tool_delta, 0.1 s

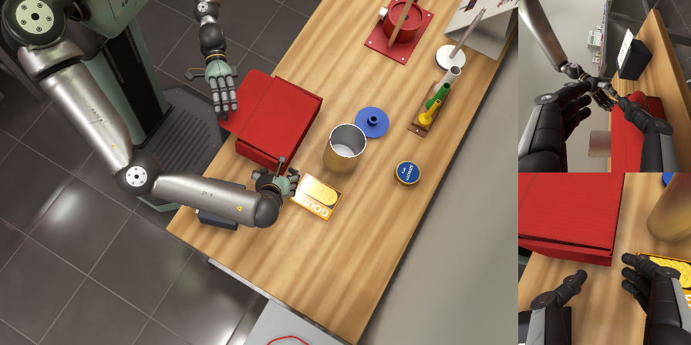R 64 1306 441, 16 78 60, 96 0 -27, 52, tips 0 -36 145, 23 33 146, 0 33 146, -23 33 146. L -83 1232 605, 19 9 -98, -11 99 7, 40, tips 0 30 145, 23 -28 147, 0 -28 147, -23 -28 146. Base. Camera 2142, 1 95 33, 100 -1 0

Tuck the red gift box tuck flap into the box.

R505494520499500500501t500500500i500500500m500500500r500500500 L507517495514500517501t500501500i500500500m500500500r500500500 B500500500
